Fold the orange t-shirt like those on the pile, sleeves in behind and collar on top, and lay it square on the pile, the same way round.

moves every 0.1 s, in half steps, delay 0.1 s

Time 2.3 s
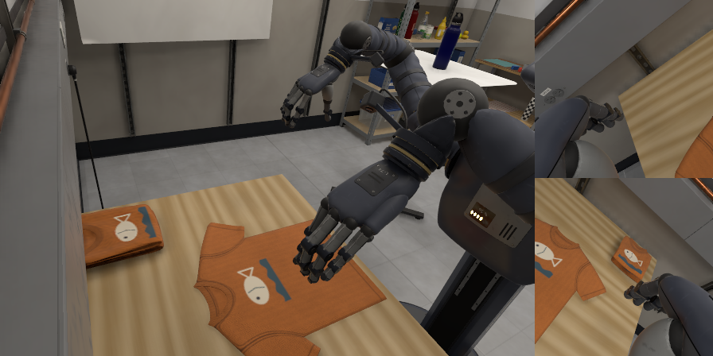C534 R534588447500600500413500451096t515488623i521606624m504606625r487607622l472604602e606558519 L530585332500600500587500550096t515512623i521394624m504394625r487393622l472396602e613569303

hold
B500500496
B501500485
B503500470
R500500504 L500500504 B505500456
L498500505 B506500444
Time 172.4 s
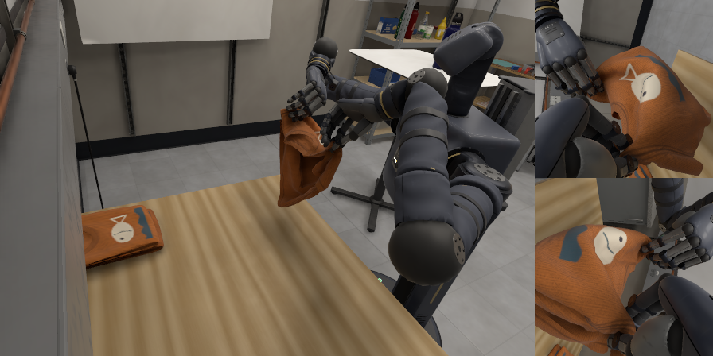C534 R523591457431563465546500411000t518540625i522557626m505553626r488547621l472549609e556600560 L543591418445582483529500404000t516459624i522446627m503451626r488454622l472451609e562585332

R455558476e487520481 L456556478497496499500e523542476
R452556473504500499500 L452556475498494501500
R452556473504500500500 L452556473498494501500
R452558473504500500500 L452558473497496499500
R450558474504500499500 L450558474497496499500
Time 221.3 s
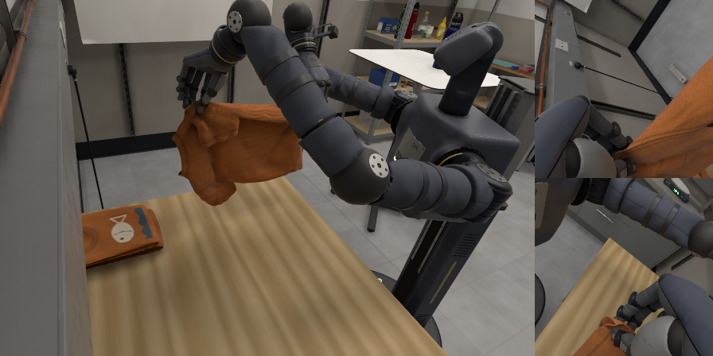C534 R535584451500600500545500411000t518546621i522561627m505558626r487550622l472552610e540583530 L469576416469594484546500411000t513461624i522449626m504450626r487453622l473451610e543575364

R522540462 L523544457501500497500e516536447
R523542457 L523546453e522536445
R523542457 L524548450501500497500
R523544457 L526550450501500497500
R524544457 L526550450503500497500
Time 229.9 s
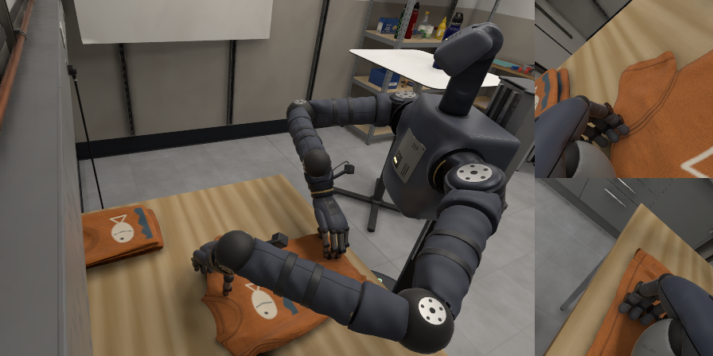C534 R556660411500600500545500411056t515511625i521582625m504582625r487583622l473584609e536611510 L487660376500600500545500411055t515489624i521418625m504418625r487417622l472415609e569616328

hold
Rt500501500
R499504498t500505500i500495500m500495500r500495500l500494500 L501502497t500495500i500505500m500505500r500505500l500506500
hold
R500504496i500495500m500495500r500495500l500494500 L502502495t500495500i500505500m500505500r500505500l500505500
R502504495t500504500i500495500m500495500r500495500l500494500e499494496 L502502495t500496500i500505500m500505500r500505500l500506500
Rt500504500i500495500m500495500r500495500l500494500 L502502495t500496500m500505500r500505500l500506500
R503504497t500505500i500495500m500495500r500495500l500495500 L502502495t500496500i500504500m500505500r500506500l500505500
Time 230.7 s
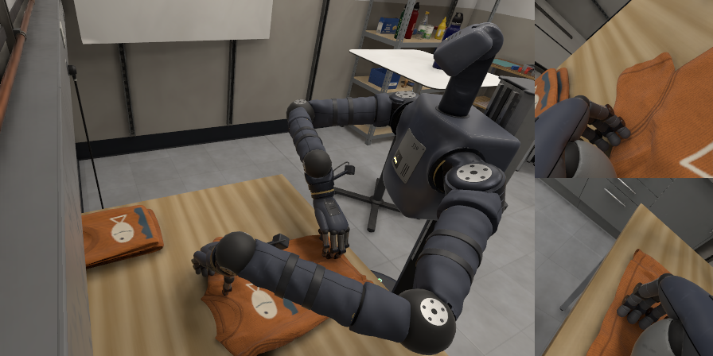C534 R556660410500600500545500411047t515514625i521576625m504576625r487577622l473576609e536610509 L488660375500600500545500411044t515483624i521423625m504424625r487423622l472423609e570616327

R502504495t500505500i500495500m500495500r500494500l500495500 L502500495t500496500i500504500m500505500r500506500l500505500
R502504495t500506500i500495500m500496500r500494500l500495500 L502500495t500495500i500504500m500505500r500506500l500505500
Rt500506500i500495500m500496500r500494500l500495500 L502502495t500495500i500504500m500505500r500506500l500505500
R503504497t500506500i500495500m500496501r500494500l500495500 L502502495t500495500i500504500m500505500r500506500l500505500
R502504495t501507500i500494500m500496501r500494500l500495500 L500500496t500495500i500504500m500504500r500506500l501505500
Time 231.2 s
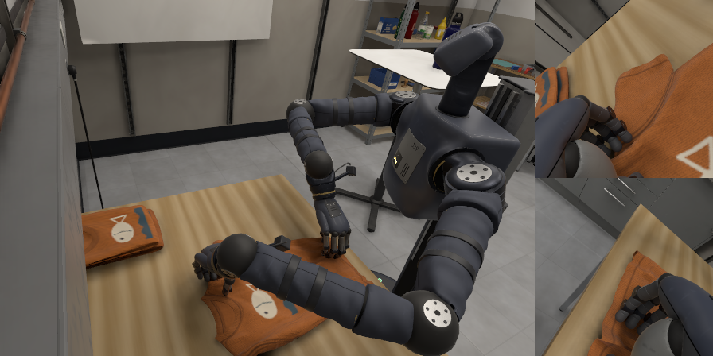C534 R557659409500600500545500411035t514519625i521569626m504569625r487567622l472568609e536610508 L488660374500600500545500411031t515477625i521429625m504432625r487433622l472431609e571616327

R502504495t501507500i500494500m500495500r500494500l500495500 L500500496t500495500i500504500m500505500r500506500l501505500
R503504497t501508500i500494500m500494500r500494500l500495500 L500500496t500494500i500504500m500505500r500506500l500505500
R503504497t500508500i500494500m500494500r500494500l500495500 L502502495t500494500i500504500m500505500r500506500l500505500
R503504497t500508499i500494500m500495500r500494500l500495500 L502500495t500494500i500504500m500505500r500506500l500505500
R502504495t500508499i500494500m500494500r500494500l500495500 L502500495t500494500i500504500m500505500r500506500l500505500
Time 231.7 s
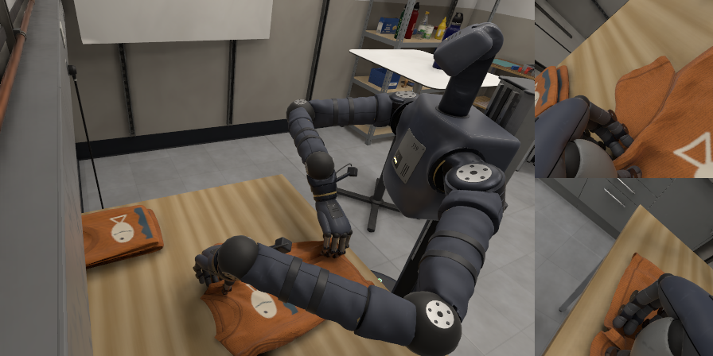C534 R557659408500600500545500411018t515527625i521560626m504561626r487558622l472560609e536610507 L489660373500600500545500411017t515470625i521435625m504440625r487442622l472439609e572616326

R502504495t500507500i500493500m500495500r500494500l500495500 L502502495t500494499i500504500m500505500r500506499l500505500
R503504497t500506500i500493500m500495500r500494499l501495500 L502502495t500494499i500505500m500505500r500506499l500505500
R501504497t500506500i500493499m500494500r500494499l501495500 Lt500494500i500505500m500505500r500505500l500505500
Rt501508499i500493498m500494500l500495500 Li500505500m500505500l500505500
Rt501504499m500494499l500497500 Lt500495500i500505500m500506500
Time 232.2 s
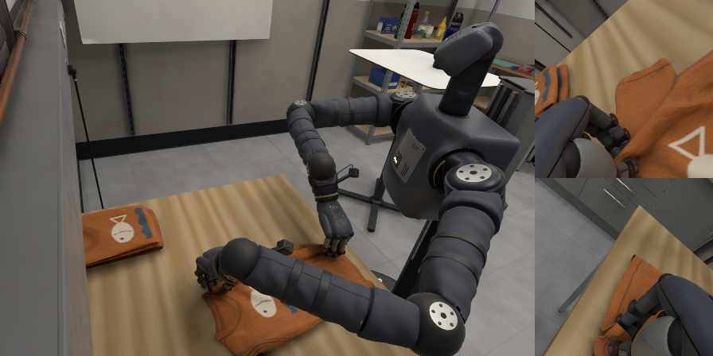C534 R558659406500600500545500411003t514534625i521552626m504553626r487549621l473552609e536610505 L489659372500600500545500411003t515462625i521442625m504446626r487452622l472447609e572616326

Rt501513496i499493497m500497498 Lt500492499i500506500m500507499
Rt503531487i498484493m500492495 Lt500496499i500507500m500503499
Rt506545476i497476488m501488493 Li500508498
Rt508548471i498472485m501487492 Lt500492498i500505498m500505498
Lt502473490i499512495m501509496
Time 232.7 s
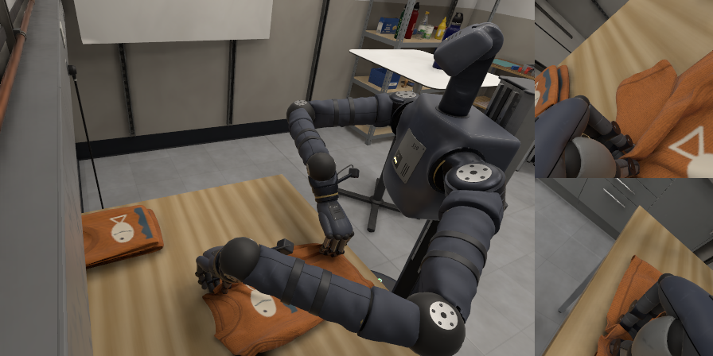C534 R558659406500600500545500411000t513536625i518551626m503551626r487547621l472549609e536610505 L489659372500600500545500411001t515464626i521448626m504449627r487453622l472451609e572616326

Lt505457479i498519491m501513493
Lt507448470i497525487m502516491
Rt506547472
L500502500i498526486
hold
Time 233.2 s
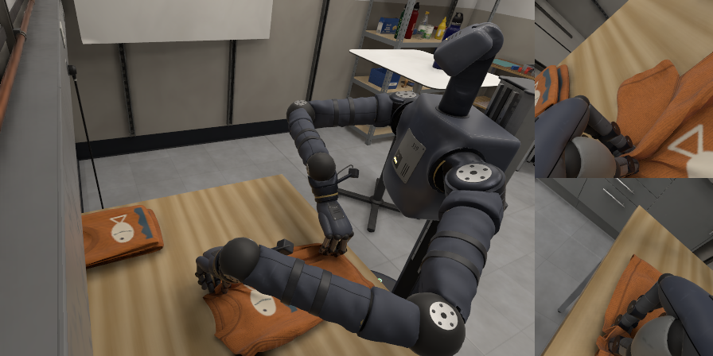C534 R558659406500600500545500411000t515537625i521551626m509553626r487547621l472549609e536610505 L489659372500600500545500411000t515461626i521447626m504449627r487453622l472451609e572616326

Lm502516491
hold
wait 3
R504490499 L501488497
R505474496 L504472492
R507460491m496485492 L505458490
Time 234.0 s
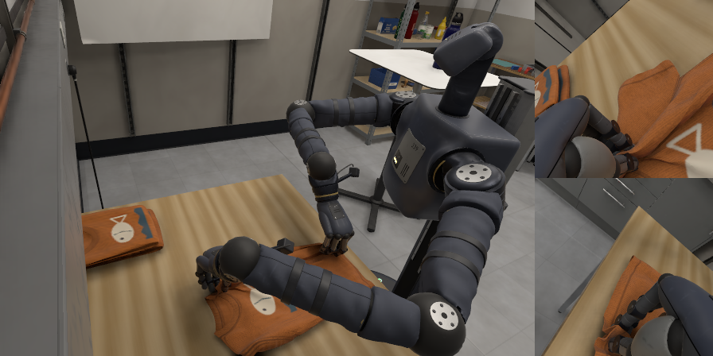C534 R558658406500600500545500411000t515537625i521551626m509553626r487547621l472549609e536609505 L490658371500600500545500411000t515459625i521446627m503450627r487453622l472451609e572615325

R509452490 L507452491
R508446488 L507448489
R507444489 L506444487
R508442486e498464484 L508440486
R510438486e498456484 L508438486
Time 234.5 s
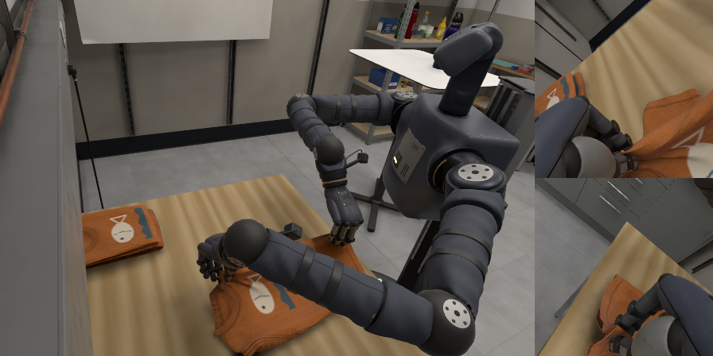C534 R560645403500600500545500411000t515537625i521551626m505553626r487547621l472549609e535603502 L491644368500600500545500411000t515459625i521446627m503450627r487453622l472451609e573611324

R509434484 L509434484e502476495
R511434483e502450482 L510432481
R510430481e506424483 L509430479
R512430481e511414483 L512432481
R511428479e517410483 L511430479
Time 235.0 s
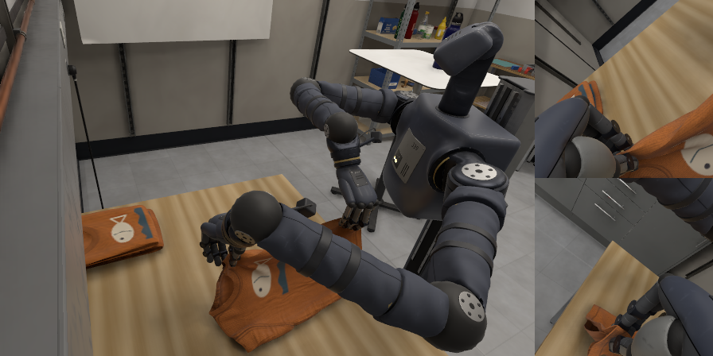C534 R562627399500600500545500411000t515537625i521551626m505553626r487547621l472549609e536588497 L494627363500600500545500411000t515459625i521446627m503450627r487453622l472451609e574605323

R511430479e522412483 L511428479
R512432481e526416484 L511430479
R511430479e530420484 L510430481
R509430479e534426483 L510430481
R510432481e530444482 L510430481
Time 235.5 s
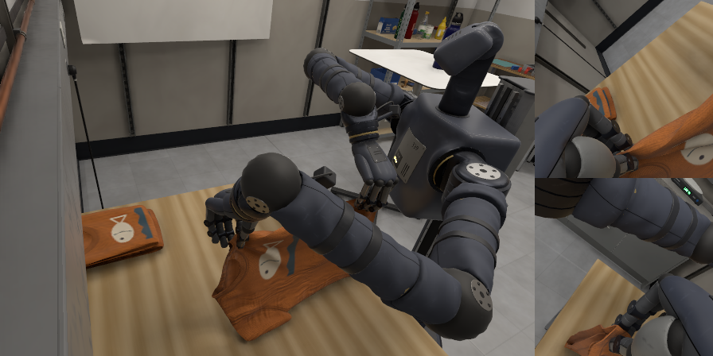C534 R565608393500600500545500411000t515537625i521551626m505553626r487547621l472549609e542565492 L497608358500600500545500411000t515459625i521446627m503450627r487453622l472451609e572598323

R509434484e528454483 L509434484
R507436485e530454484 L508436486
R508440486e529460485 L508440486
R508444488e520472486 L508442488
R507448489e516482486 L507448489
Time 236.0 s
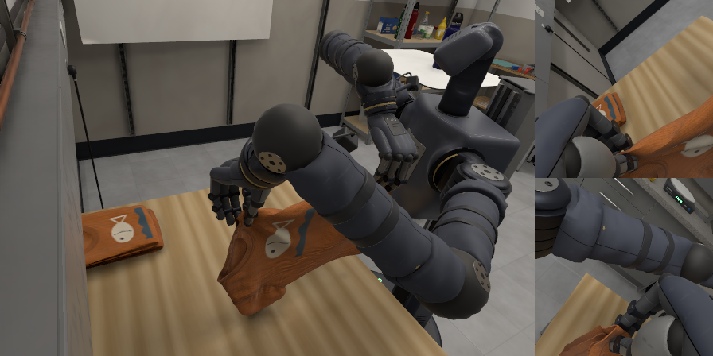C534 R568591388500600500545500411000t515537625i521551626m505553626r487547621l472549609e550552488 L499591353500600500545500411000t515459625i521446627m503450627r487453622l472451609e569590325

R505452490e518482485 L505452490
R505458492e521478488 L504458492
R504464492e524472491 L504464492
R503478497 L503478497
hold
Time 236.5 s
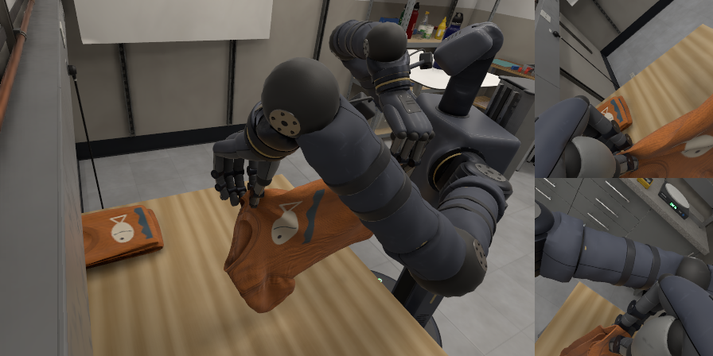C534 R569580386500600500545500411000t515537625i521551626m505553626r487547621l472549609e555546484 L500579351500600500545500411000t515459625i521446627m503450627r487453622l472451609e566583328

hold
hold
R500500500
hold
hold
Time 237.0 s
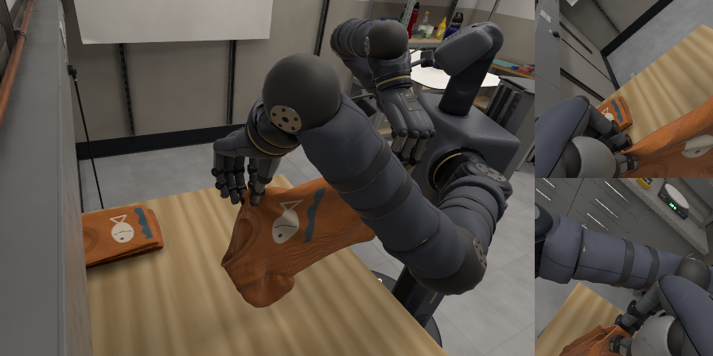C534 R569579386500600500545500411000t515537625i521551626m505553626r487547621l472549609e556545484 L500579351500600500545500411000t515459625i521446627m503450627r487453622l472451609e566582329

hold
L500500500
hold
hold
hold
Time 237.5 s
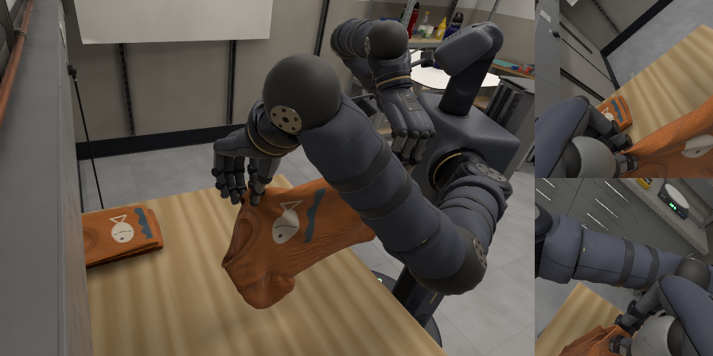C534 R569580386500600500545500411000t515537625i521551626m505553626r487547621l472549609e556545484 L500579351500600500545500411000t515459625i521446627m503450627r487453622l472451609e566582329

hold
hold
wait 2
R495510510 L495510510
R491520521 L491520521
R485526527 L486526526
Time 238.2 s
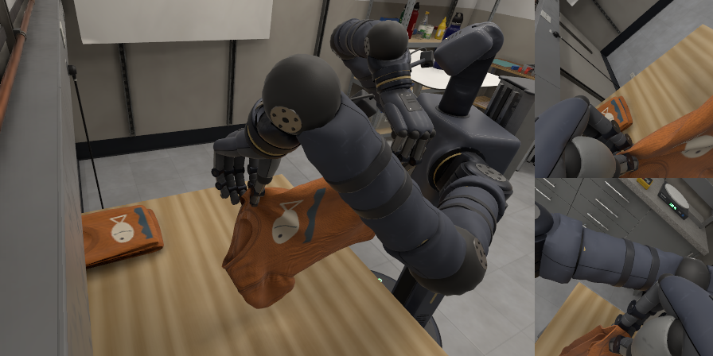C534 R569580386500600500545500411000t515537625i521551626m505553626r487547621l472549609e555546485 L500580351500600500545500411000t515459625i521446627m503450627r487453622l472451609e566583329

R483530530 L483528530
R484534532e485510535 L485534533
R483536534e486510537 L483536534
R482536537 L482538537
R481540539497500499500 L481540539
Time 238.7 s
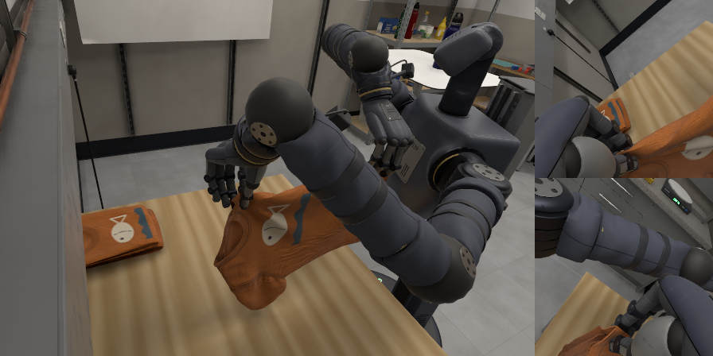C534 R564589394500600500545500411000t515537625i521551626m505553626r487547621l472549609e551549493 L496588359500600500545500411000t515459625i521446627m503450627r487453622l472451609e565588329

R479544542 L479544540498500501500
R477546543497500499500 L479546542497500499500
R477548543495500498500e482528549 L477546543
R478548544495500498500e483530551 L478548544
R478550544497500497500e485534551 L478552544497500499500
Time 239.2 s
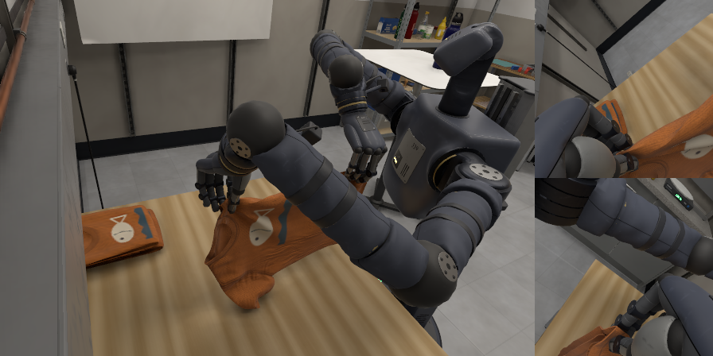C534 R559600405501600497545497411000t515537625i521551626m505553626r487547621l472549609e545556506 L490600370501600499545498411000t515459625i521446627m503450627r487453622l472451609e562593331

R476552545497500497500e487536550 L476552545
R475554548495500498500 L476552545497500499500
R477552547495500498500 L477552547
R477554547495500498500 L477554547497500499500e482516520
R475554548495500498500 L475554548497500499500e481514522
